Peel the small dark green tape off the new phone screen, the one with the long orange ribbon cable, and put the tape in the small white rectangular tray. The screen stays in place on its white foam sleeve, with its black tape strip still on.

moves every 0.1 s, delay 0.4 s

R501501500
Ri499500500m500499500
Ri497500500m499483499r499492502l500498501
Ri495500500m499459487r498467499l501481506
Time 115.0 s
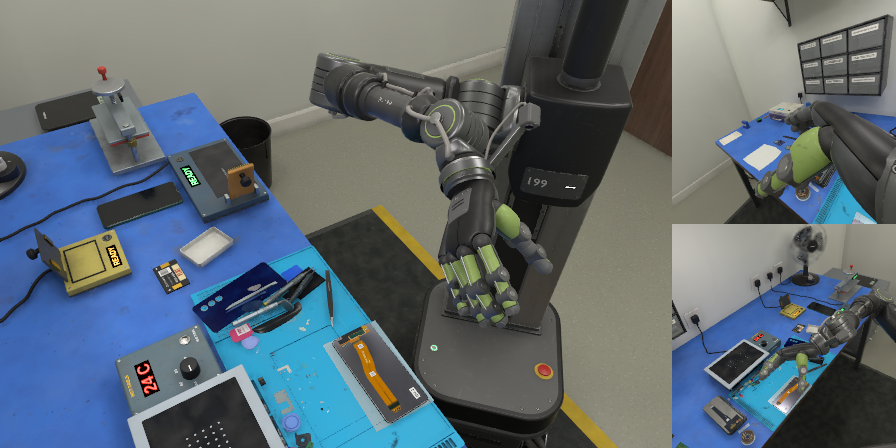C543 R548608345560552439437483424083t516498613i525600610m507602614r489602610l471598591e500611459

Ri494500499m500452466r499447479l502457498
Ri495500499m500468462r500455457l503450477
Rm501487470r501478457l503467463
Rm501497489r501497473l501489469
Rm500499495l500500485
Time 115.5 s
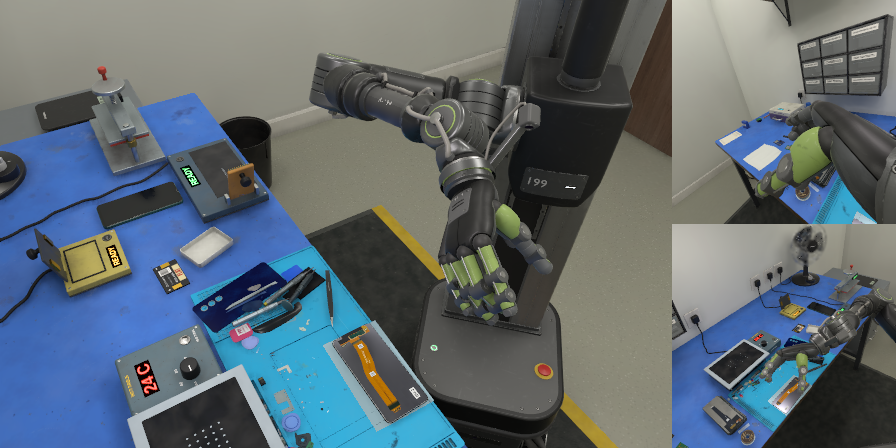C543 R548609345560552439437483424072t516498613i521600610m506572608r487580612l471586595e500611459

Rm500500497
Ri499499501r500500499
R498504502501498502500t500506500i499490498
R493508506501494505500t500510498i502482489
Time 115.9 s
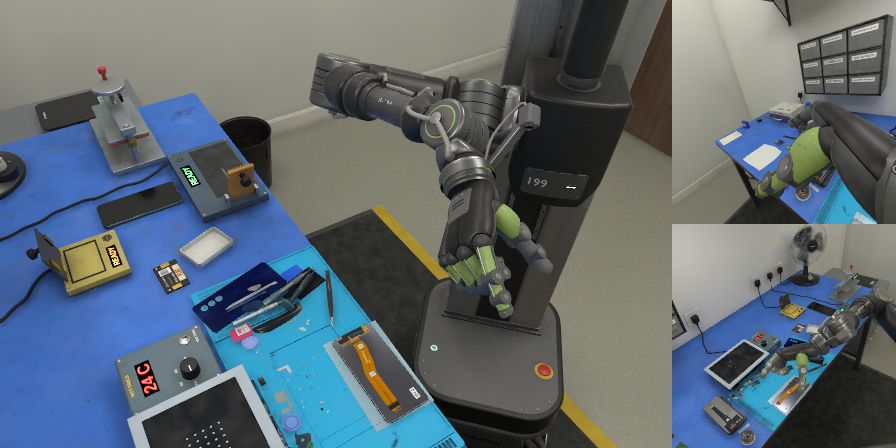C543 R548609345560552439437483424060t516498613i517600609m506550573r488546566l474544561e500611459

R487514511502490508500t500512493i502484488
R483518515503487511500t501512488i502490491
R481521517504485512500t502512486i500498497
R481523517505484513500t502510490i501497500
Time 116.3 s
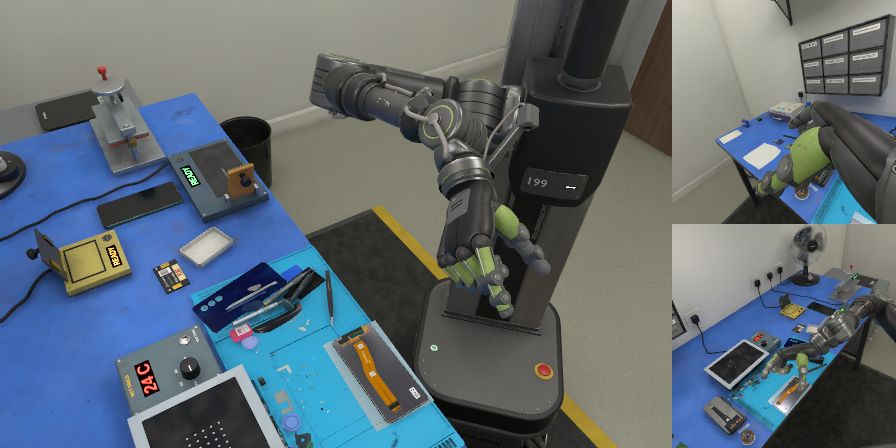C543 R547609345560554440439483423054t516501614i517593609m506550571r488546564l474544558e500611459

R481525516505484513500t500505498i500498500
R481526516504484513500t500504501i501491498m500500499r500500498l500500499
R480527517504484513500t500502499i500498500m500500501r500500499
R481527517504484513500t501500497m500500501
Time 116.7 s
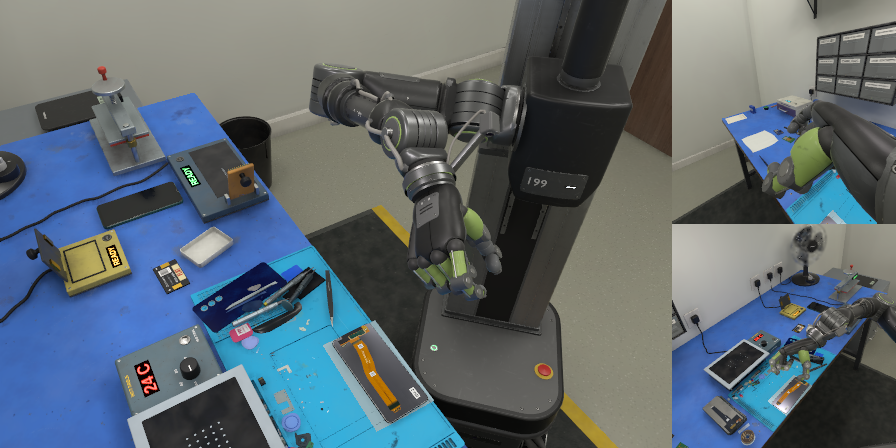C543 R540617352561565454456479412031t518517601i519580598m506550571r488546564l474544558e499618465

R482528516505484513500r500500501
R481529516505484514500t500502499i500500499
R481530517505484514500t500508498i501493498m500500498r500500499
R482531517504484513500t500502500i500501500m500500499r500501500
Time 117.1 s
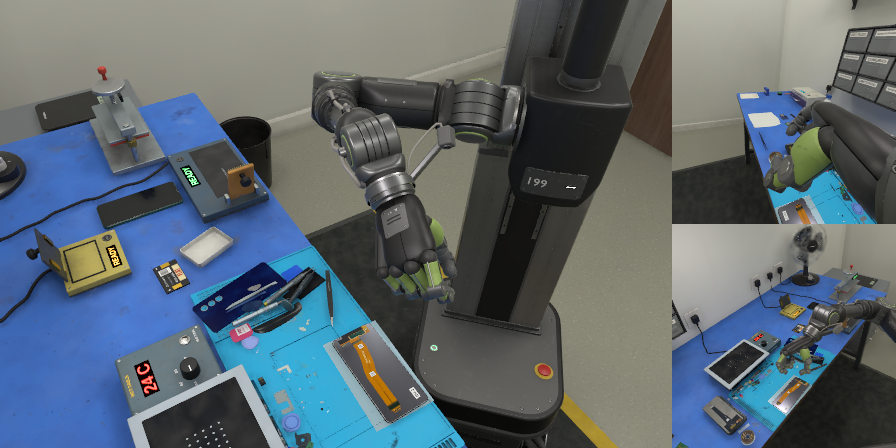C543 R532627359557577472480479404024t518522599i520574597m506550571r488546563l474544558e499624469

R482532517504484513500i500502501
R481533517504484513500t500498501m500500501r500500501
R482533517505484513500
R482534516505484513500
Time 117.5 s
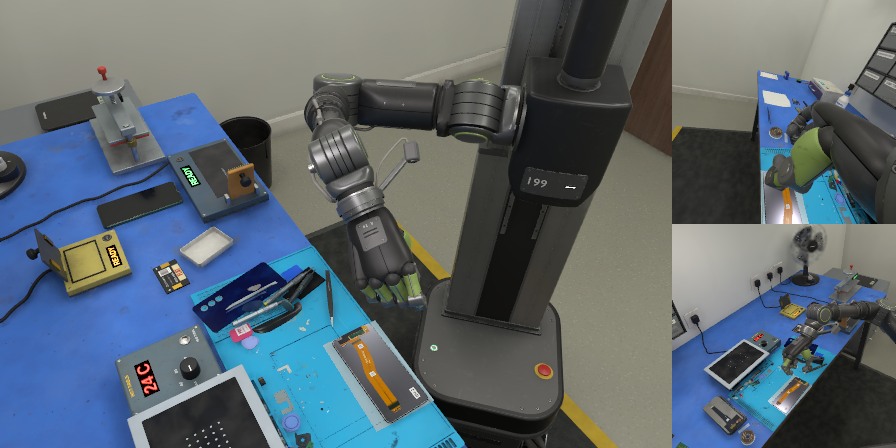C543 R524639367546588489505485401019t518526597i520573597m506550570r488546563l474544558e500626471

R483535516505485513500
R484533515504486512500
R486529514503488510500
R490523510502490508500
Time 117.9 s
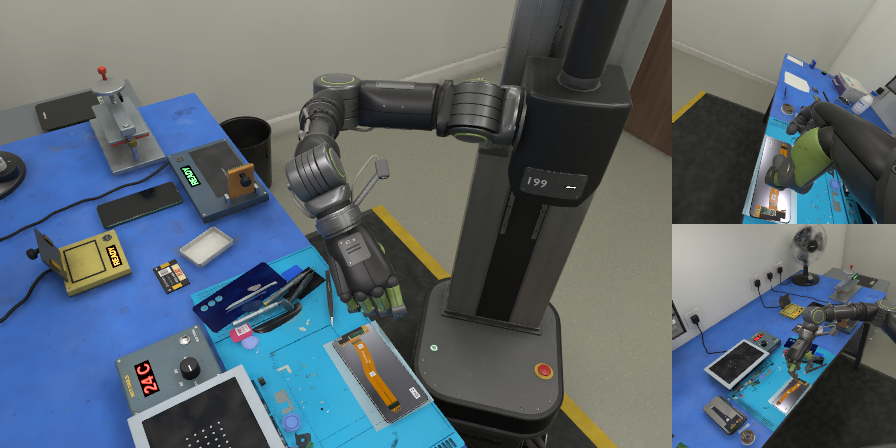C543 R516653374531595503529494405022t519524598i520576598m506550571r488546564l474544558e500627471

R494515506502494505500
hold
hold
R501500500
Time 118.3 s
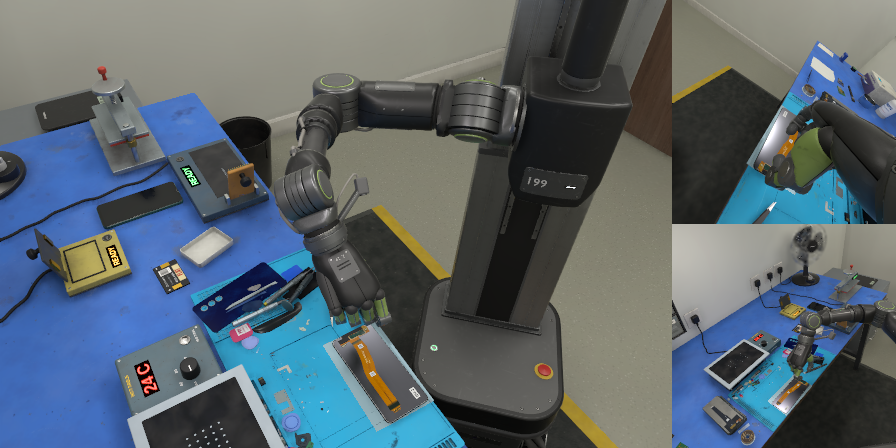C543 R509665381515598512547504412022t519524598i520576598m506550571r488546564l474544558e500628471

hold
hold
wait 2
R502501499
hold
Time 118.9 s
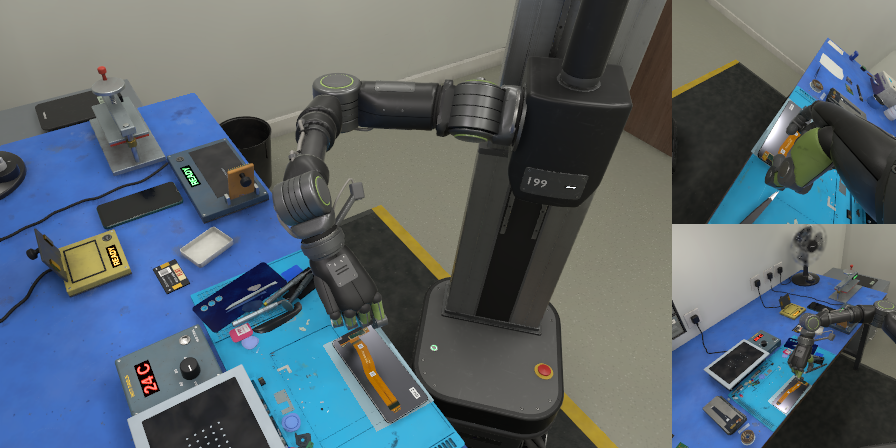C543 R508668382511598514550507413022t519524598i520576598m506550571r488546564l474544558e500628471

R501501500
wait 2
Rt507499500m499494500
Rm498497502
R501501500m499504509
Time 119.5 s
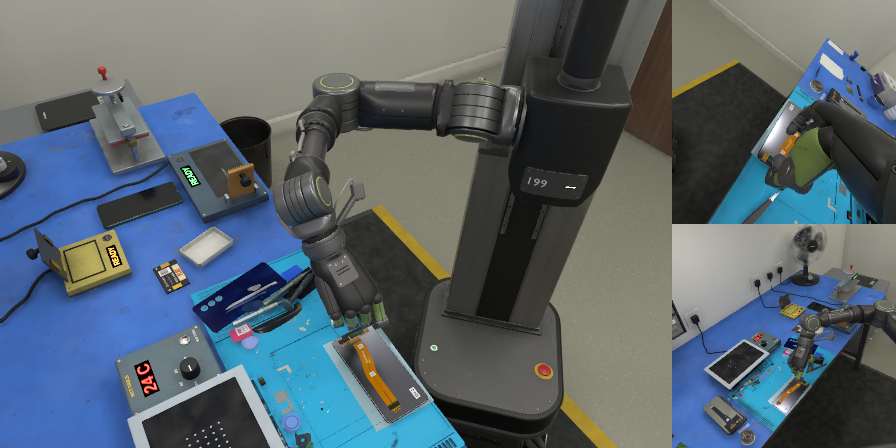C543 R508668382511598514550507413022t519524598i520576598m506550571r488546564l474544558e500628471

Rm500504509
Rm501505509
Rm500506509
Rm500507509
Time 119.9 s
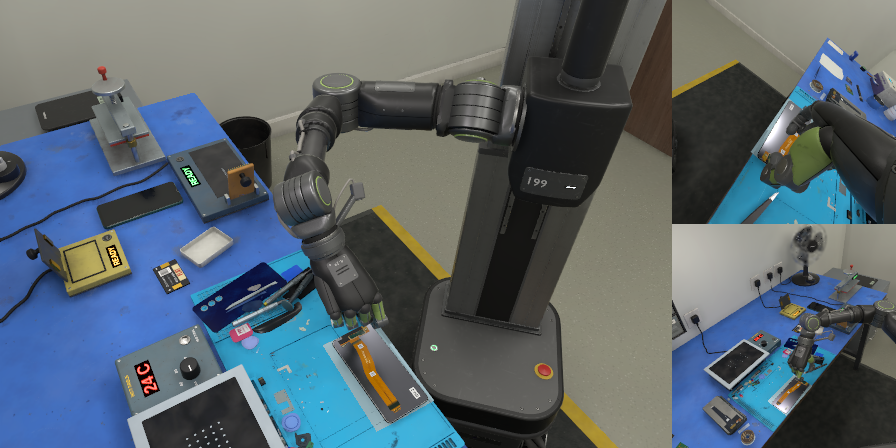C543 R508668382511598514550507413021t524524598i520576598m505546572r488546564l474544558e500628471

Rm500507508
Rm500508508
Rm500509508
Rm500510507
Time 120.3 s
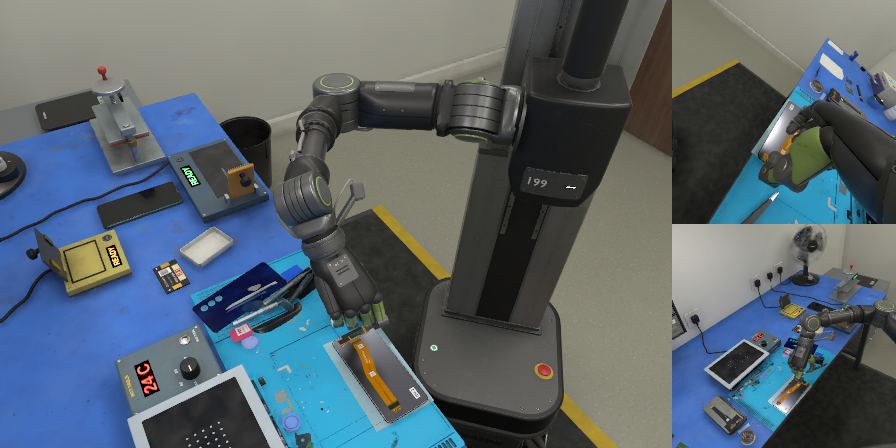C543 R508668382511598514550507413025t525523598i521577598m505552584r488546564l474544558e500628471

Rm500511506
Rm500511506
R500503500m500512505
R499507502m500513504
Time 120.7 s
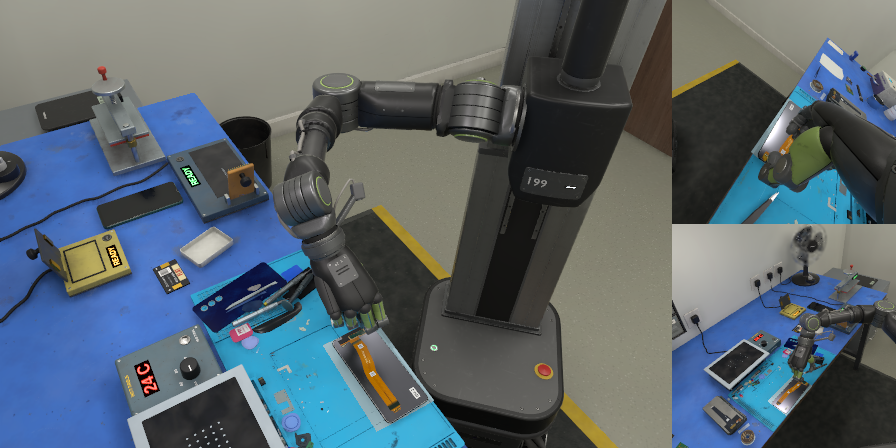C543 R508668382511598514550507413030t525523598i520577598m505562594r488546564l474544558e500628471

R497510503m500513503
R497510504m500514502
R497510503500500501500m501514501
R497511503m501514500
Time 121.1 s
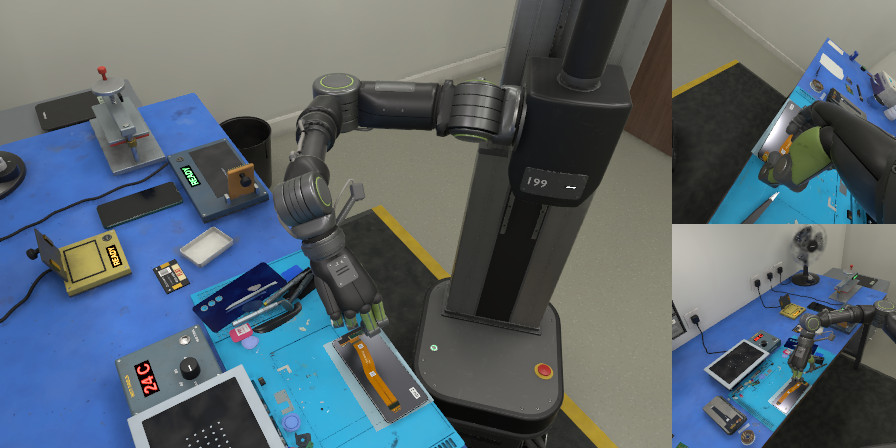C543 R508668382511598514550507413036t525523598i520577598m505575602r488546564l474544558e500628471

R498509503m500514499
R499505502m500515498
Rm500514497
Rm500511498
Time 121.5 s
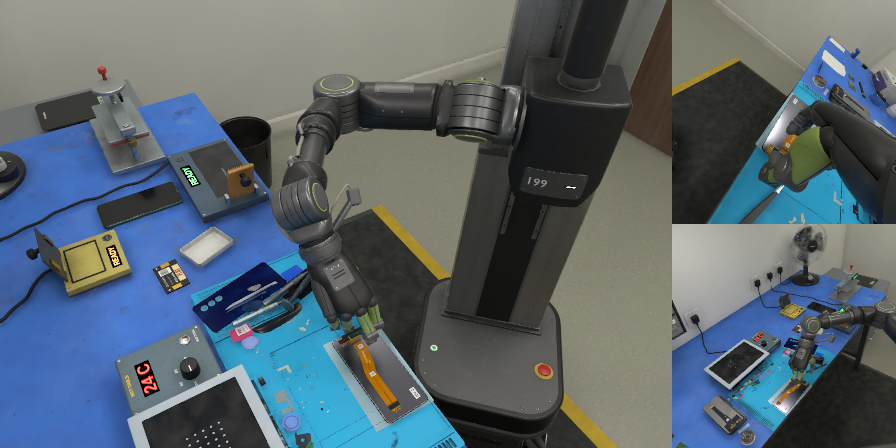C543 R507672383511598514550507413045t525523598i520576598m505593604r488546564l474544558e500629472

Rm500508499
R501501499m500506499
R501504499m500505499
R500507500m500505499
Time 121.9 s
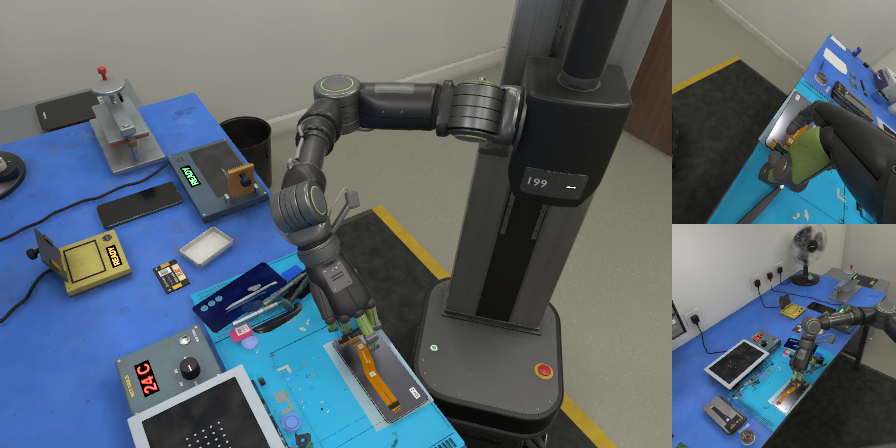C543 R506674384511598514550507413054t525523598i520576598m505611602r488546564l474544558e500630473

R500508501m500504500
R500508501m500504500
R501508500m500504499
R501507500m500505499
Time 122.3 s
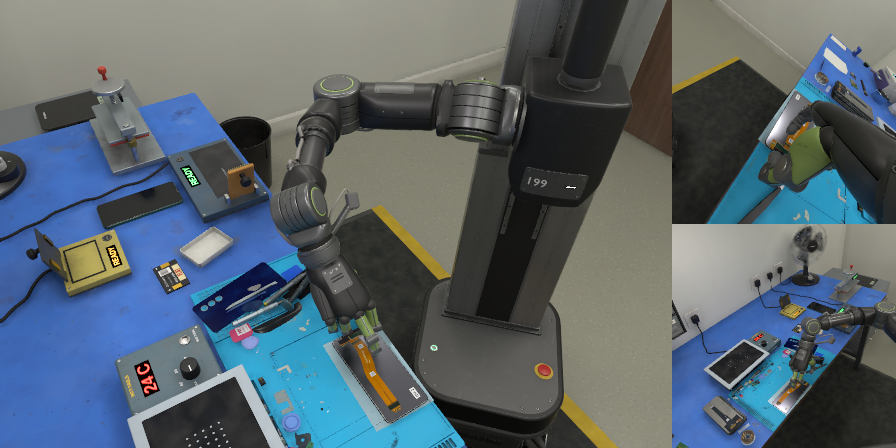C543 R506675384511598514550507413058t525523598i520576598m505619601r488546564l474544558e500630473

R501505500m500505498
Rm500505498
Rm500505498
Rm500504498
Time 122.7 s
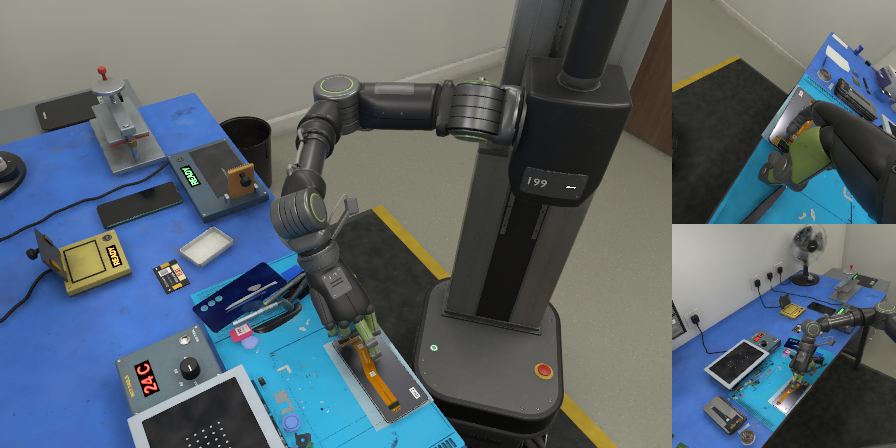C543 R506678384511598514550507413061t525523598i520576598m505624600r488546564l474544558e500630473

Rm500504498
Rm500504498
Rm500504498
Rm500504497
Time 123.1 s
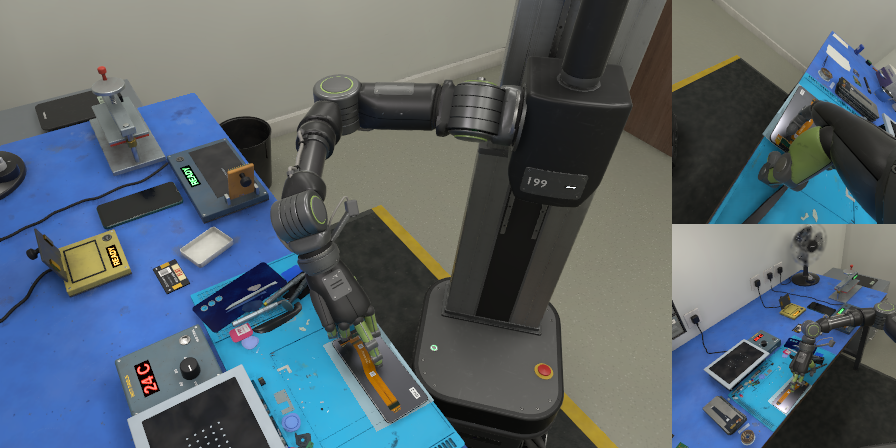C543 R506678384511598514550507413064t525523598i520576598m505631598r488546564l474544558e500630473

Rm500504496
Rm500504496
hold
Rm500500501
R500503500499500500500m500500501
R500504500m500501500
R500504501499500499500m500501498
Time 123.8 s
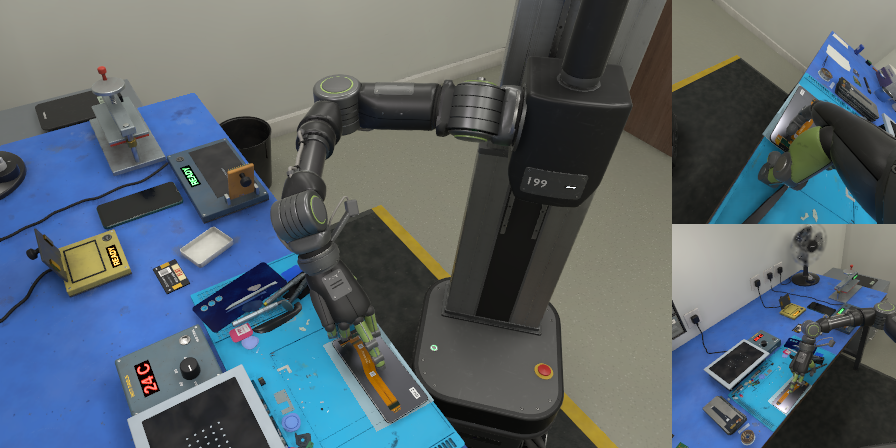C543 R506678384511598514550507413068t525523598i520576598m505640592r488546564l474544558e500630473

R500504501499501499500
R500504501499501499500
R500503500m500501498
hold
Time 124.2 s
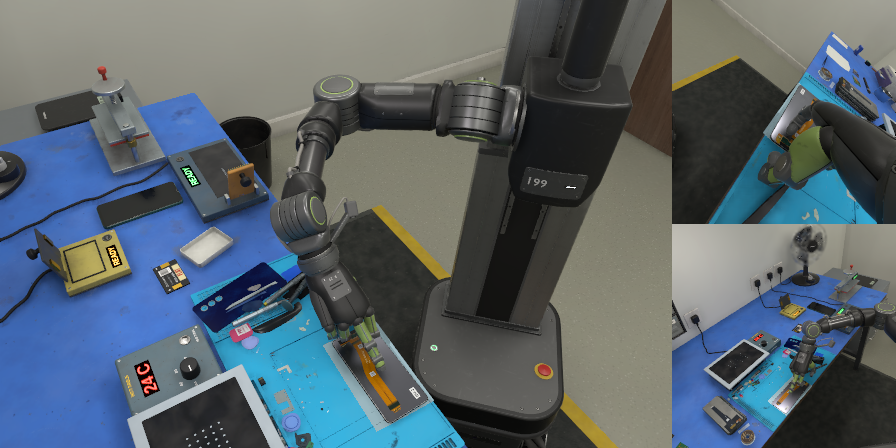C543 R506679384511599513550506413069t525523598i520576598m505640592r488546564l474544558e500631474

Rm500501498
hold
Rm500502498
R501501500499500500500m500502498
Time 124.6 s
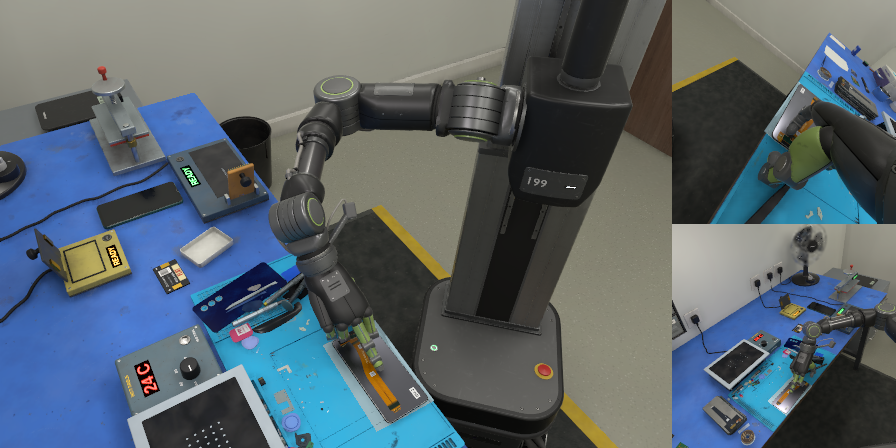C543 R506680384512599512549504413068t525523598i520576598m505639594r488546564l474544558e501631474

R501502501497500499500
R501503501496501498500m500501498
R500503501497501498500
Rm500501498
Rm500501498
Rm500502498
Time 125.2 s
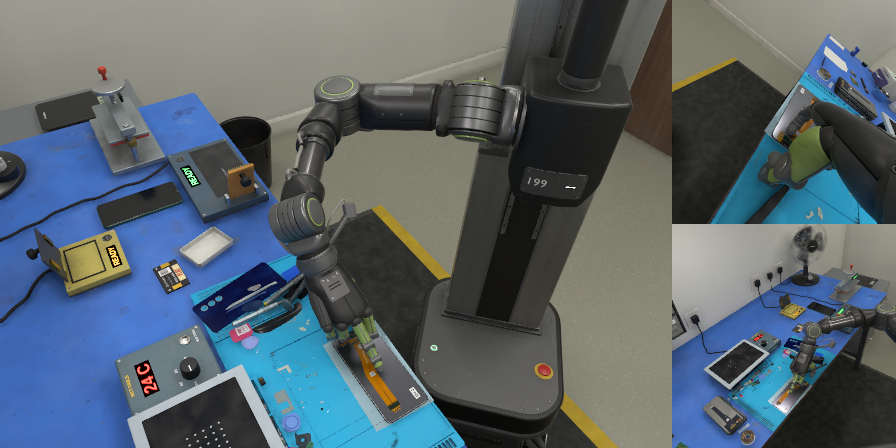C543 R506680384513599510549503413068t525523598i520576598m505639593r488546564l474544558e501632475

R501501500
Rm500501498
Rm500501498
R501501499
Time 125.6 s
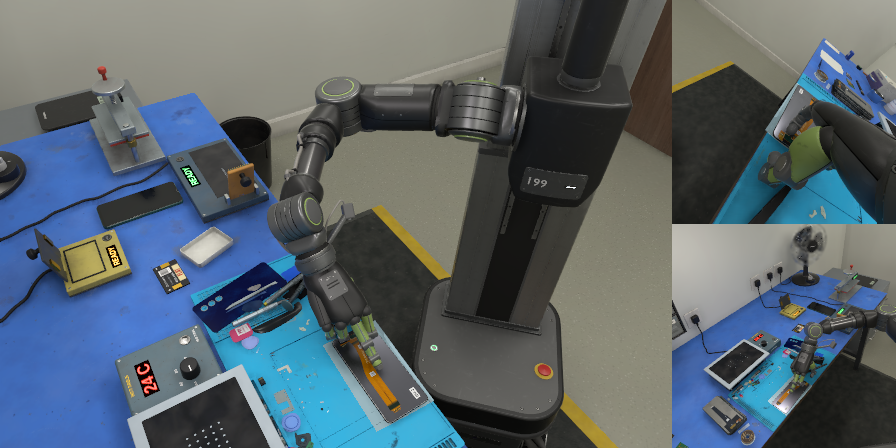C543 R506681385514599508548500412067t525523598i520576598m505638595r488546564l474544558e501633476

hold
R501501499m500501499
R501501499
hold
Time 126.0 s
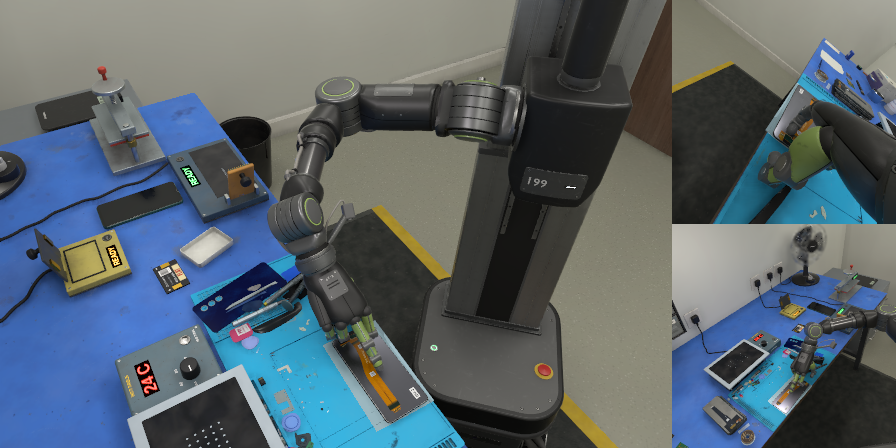C543 R506681385514599508548500412068t525523598i520576598m505639592r488546564l474544558e501633476

hold
R501501500
hold
hold
R501501500
R501502500
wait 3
Rt500507500
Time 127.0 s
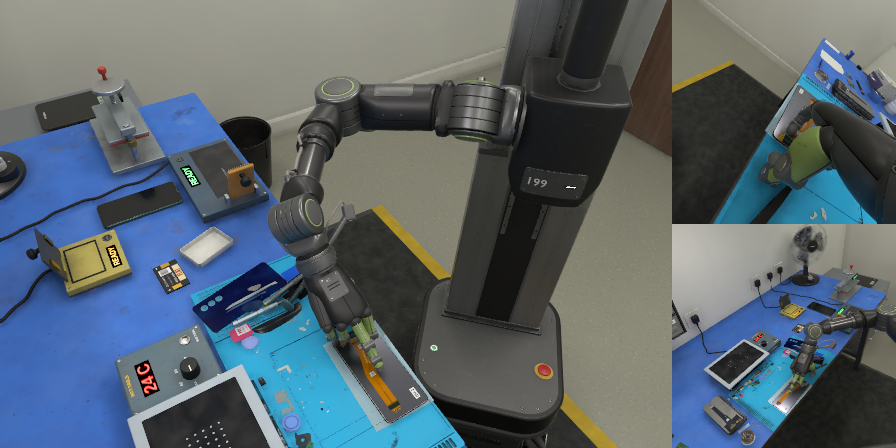C543 R506681384514599508548500412069t525523598i520576598m505640591r488546564l474544558e501633476

Rt498503502
Rt497503502
Rt498505501
Rt500507499
Rt501507499
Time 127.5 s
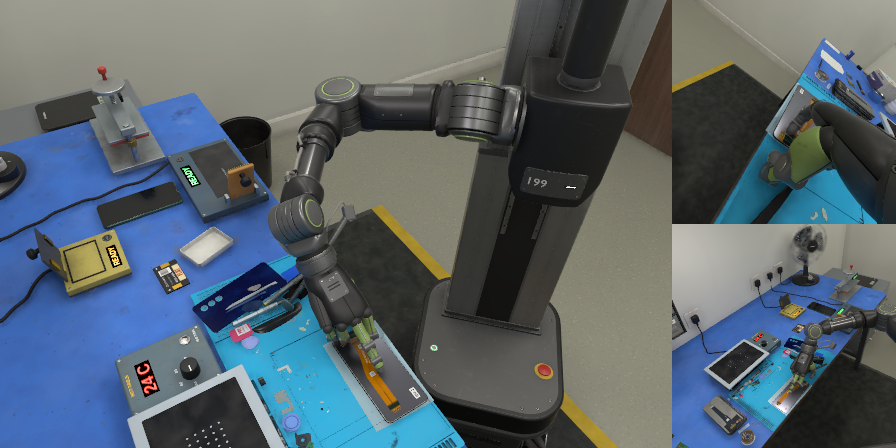C543 R506681384514599508548500412066t525526598i520576598m505640591r488546564l474544558e501633476

Rt501507499
Rt501506499
Rt500505500
Rt500505500
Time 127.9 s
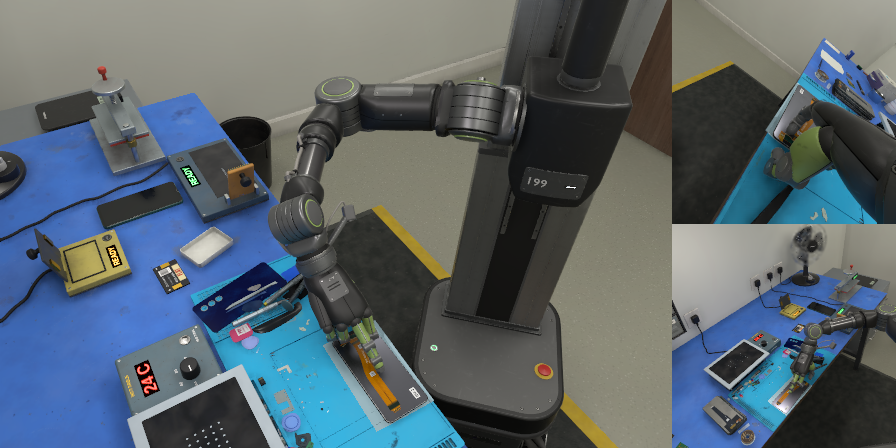C543 R506681384514599508548500412060t523532599i520576598m505640591r488546564l474544558e501633476

hold
Rt501503501
Rt501502502
Rt500502502
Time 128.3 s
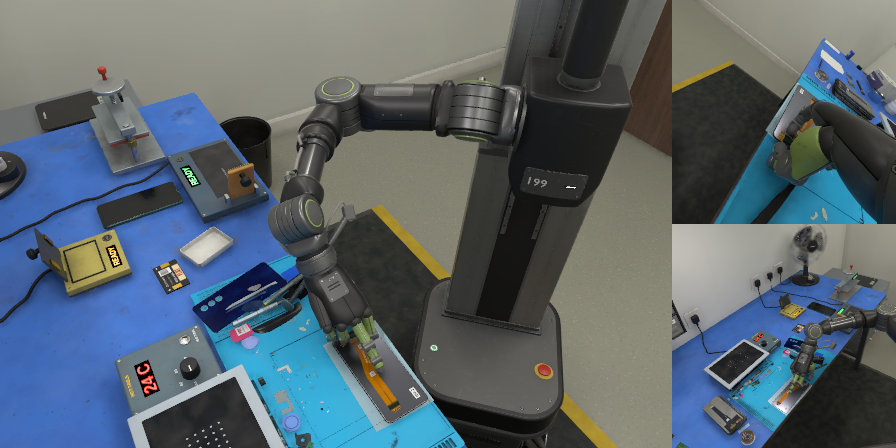C543 R506681384514599508548500412053t524539598i520576598m505640591r488546564l474544558e501633476

Rt500502502
Rt500502502
Rt500502502
Rt500502502
Rt500502502
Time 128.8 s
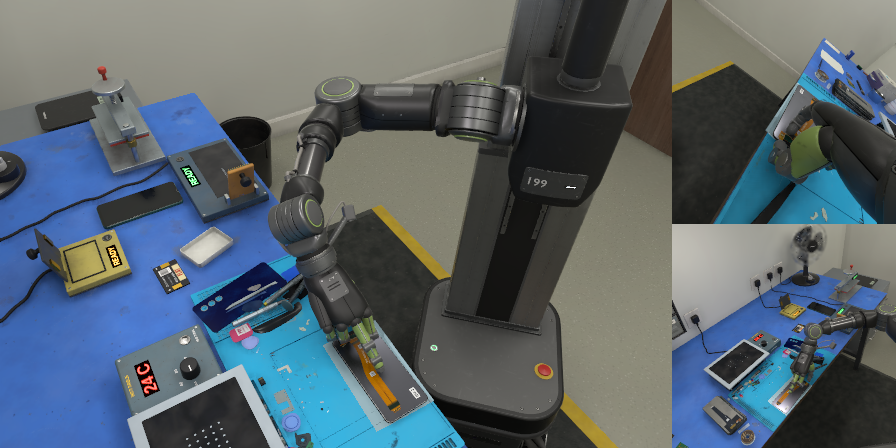C543 R506681384514599508548500412050t525542601i520576598m505640591r488546564l474544558e501633476

Rt500502502
hold
Rt500502502
Rt500502501
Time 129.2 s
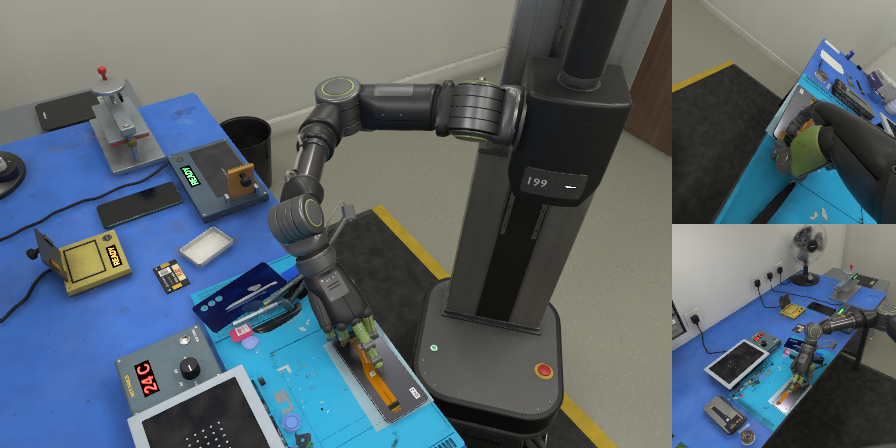C543 R506681384514599507548500412048t525544603i520576598m505640591r488546564l474544558e501633476

R501503499501499502500
R501503499503499504500t500501500
R501503499503499505500
R501503499502500503500
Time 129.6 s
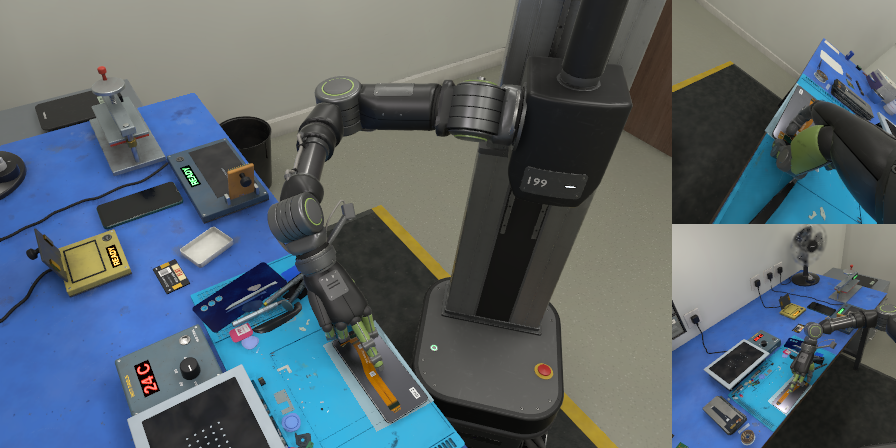C543 R506681384514599507548499412046t525546604i520576598m505640591r488546564l474544558e501633476

hold
Rt499500500
Rt499501500
hold
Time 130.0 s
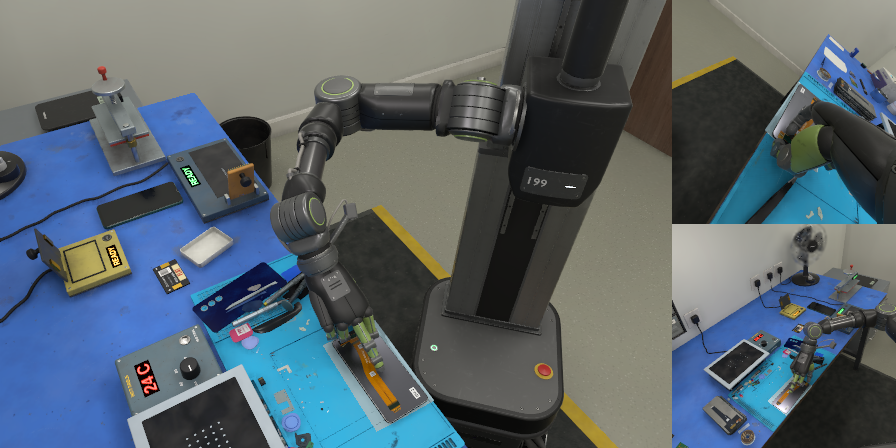C543 R506681384510599510549504413045t525547605i520576598m505640591r488546564l474544558e501632475

R501503499
R501504499500500499500
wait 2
R500495500
R499488501t499500500
R499488501
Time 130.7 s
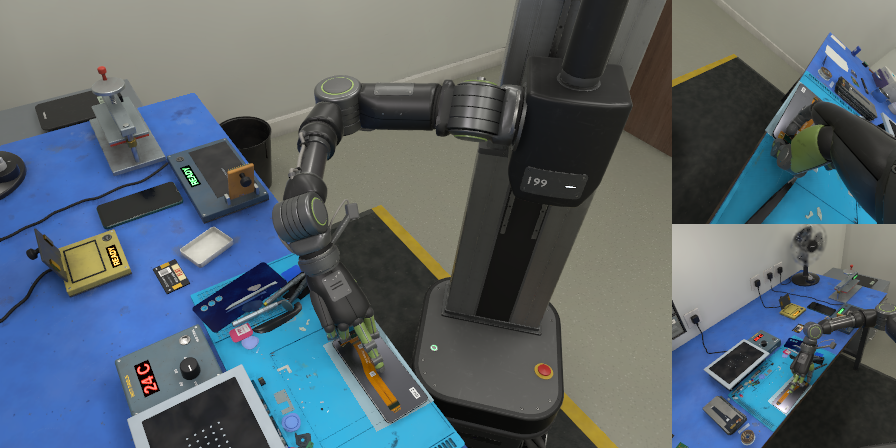C543 R506681384510599511549504413045t525547605i520576598m505640591r488546564l474544558e501632475

Rt501500500l500500501
R501500500t501500500
hold
hold
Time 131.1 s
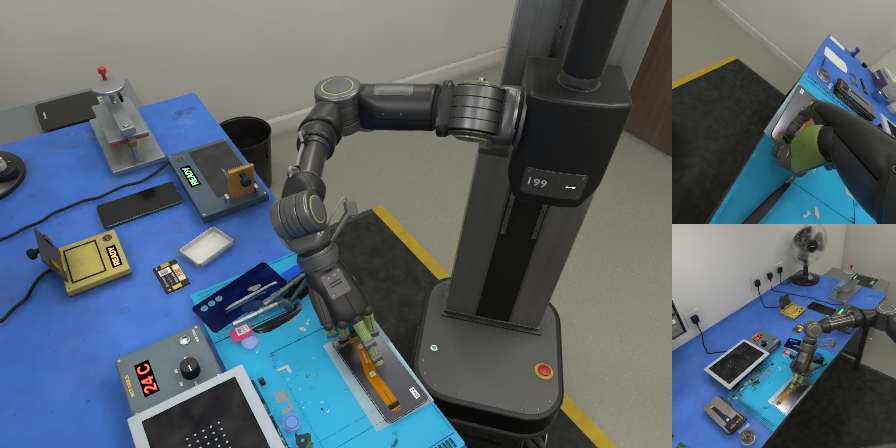C543 R505678384510599511549504413045t524547605i520576598m505640591r488546564l474544558e501632475

hold
hold
hold
hold
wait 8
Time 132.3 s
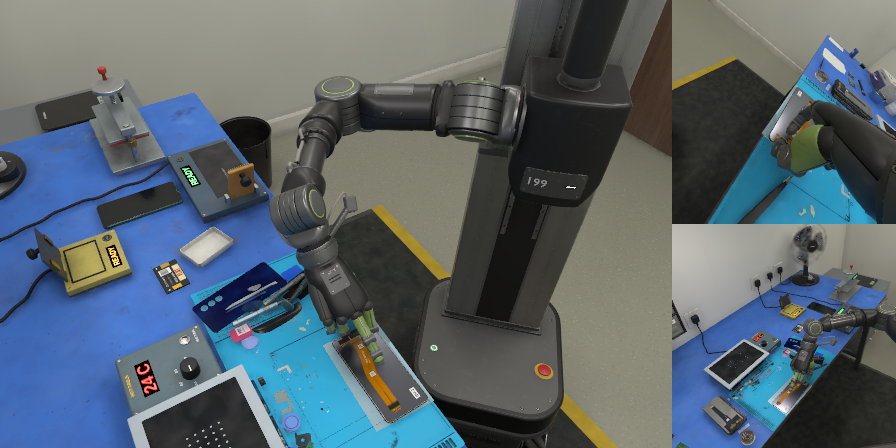C543 R505677385510599511549504413045t525547606i520576598m505640591r488546564l474544558e501632475

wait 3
Rt501501501
Rt500501501
hold
Rt500503500
Rt500503499
Rt501504499
Rt501504498
Rt501504498
Rt501504498
Rt500504498
Rt500504498
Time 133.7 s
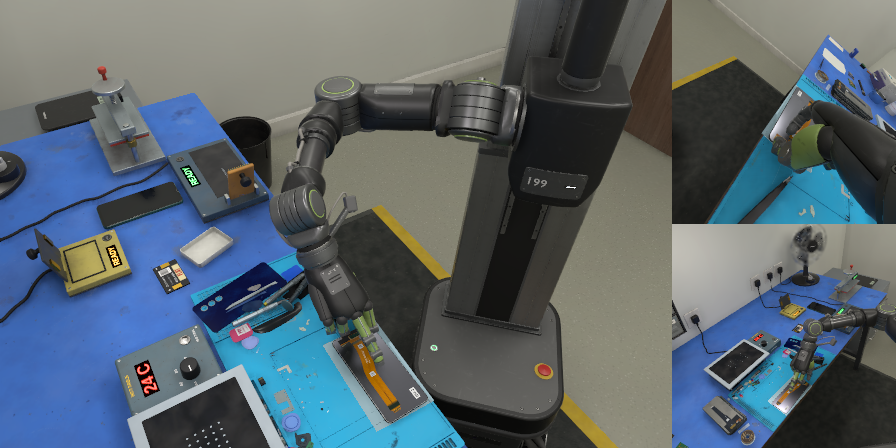C543 R505677385510599511549504413042t525551605i520576598m505640591r488546564l474544558e501632475

Rt500504498
Rt501504498
R501498500t501504498
R500493500t501504498
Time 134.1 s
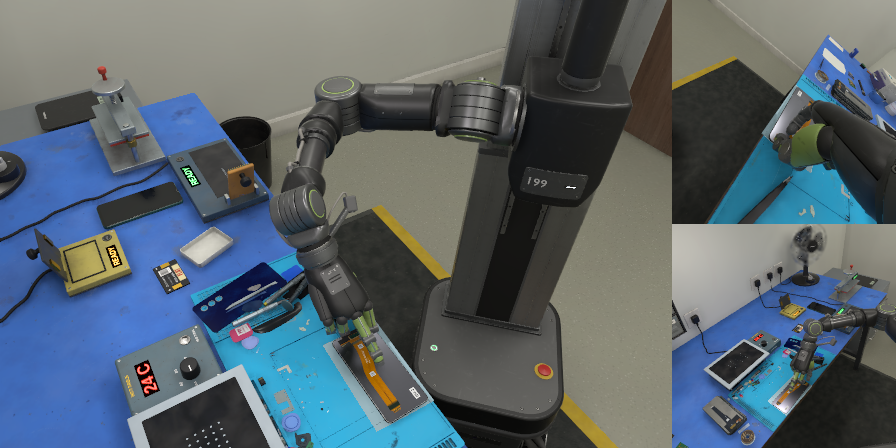C543 R505677385510599511549504413037t526555603i520576598m505640591r488546564l474544558e501632475

R500492499t500504498
Rt500504498
R501500500t500504498
Rt501504498
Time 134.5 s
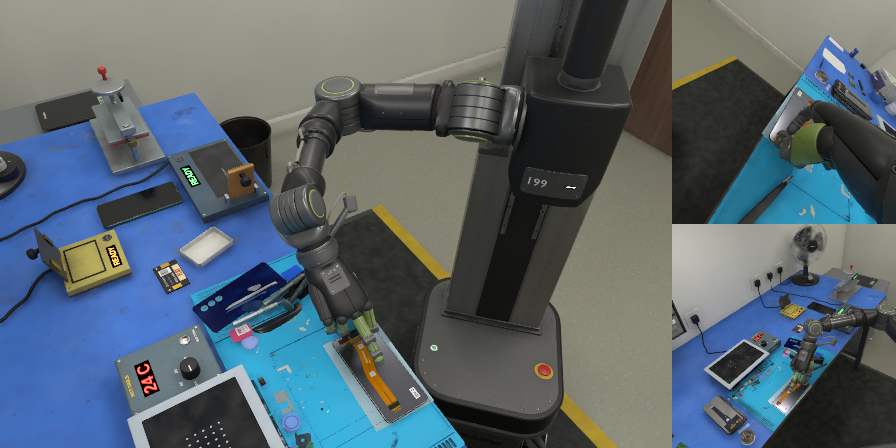C543 R505677385511599511549504413032t527560601i520576598m505640591r488546564l474544558e501632475

Rt501504498
Rt498494500i501490499m499481514
R502500498t493474501i500495500m499439517
R503499496t492461499i500502500m501416491
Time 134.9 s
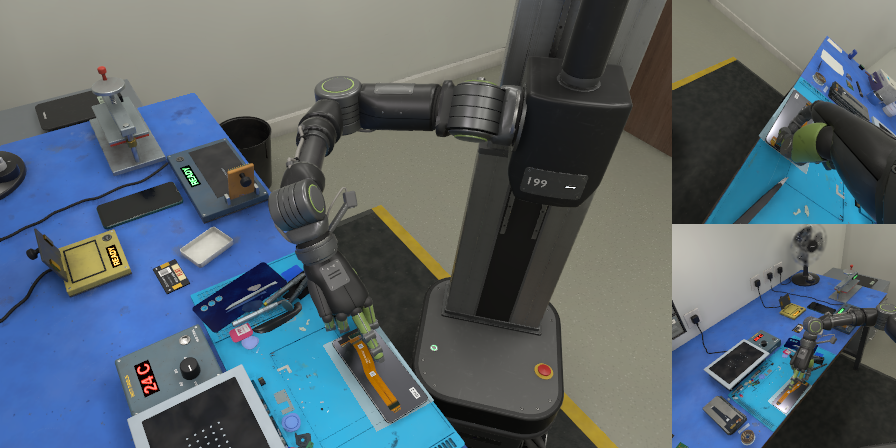C543 R505675385510599511549504413028t527564599i520577598m505640591r488546564l474544558e501632475

R503499496t493463499i499511500m502432468
R502499497t496472499i499511500m503468466
R502500498t498484501
Rt499493500m500498494
Rm500499496
